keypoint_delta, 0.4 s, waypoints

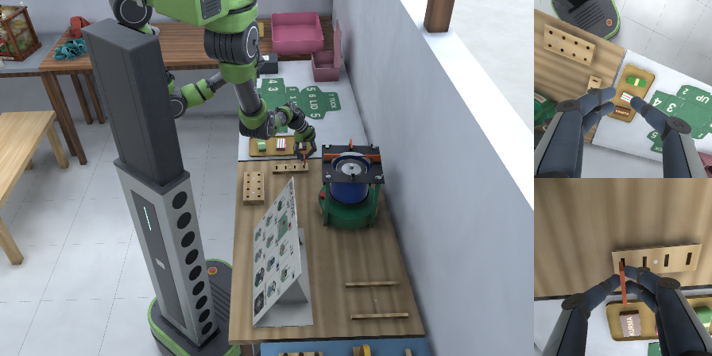R 116 1254 1603, 0 100 0, -100 0 -2, 1, tips 0 -10 145, 12 8 147, -12 8 147. L -105 1024 1691, 0 100 0, -30 0 96, 20, tips 0 19 146, 12 -18 147, -12 -18 147. Base. Camera 1327, -2 65 76, 100 4 0

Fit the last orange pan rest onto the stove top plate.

R497374400494501499503501500t500509496i500492497m500492497 L500500499498500505501500497t500500500i500500500m500500500 B500500500
